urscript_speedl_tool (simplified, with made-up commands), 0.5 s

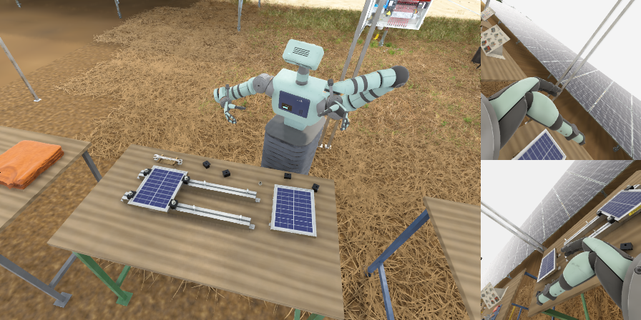R 15 705 1068, 87 4 -49, -49 23 -84, 81, tips 13 -10 103, 18 89 104, 3 90 105. L 367 530 774, -69 16 -71, -72 -5 69, 81, tips 13 10 103, 18 -89 104, 3 -89 105. Base. Camera 966, 2 70 72, 100 -3 0

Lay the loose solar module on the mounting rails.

right: speedl(in_tool([-0.014, 0.000, 0.000, 0.00, 0.00, 0.00]), a=5)
right: rq_move(0)
right: set_thumb([0.000, 0.000, 0.000])
right: set_index([0.000, 0.000, 0.000])
right: set_middle([0.000, 0.000, 0.000])
left: speedl(in_tool([-0.012, 0.001, -0.004, 0.00, 0.00, 0.00]), a=5)
left: rq_move(0)
left: set_thumb([0.000, 0.000, 0.000])
left: set_index([0.000, 0.000, 0.000])
left: set_middle([0.000, 0.000, 0.000])
set_base([0.000, 0.000, 0.000])
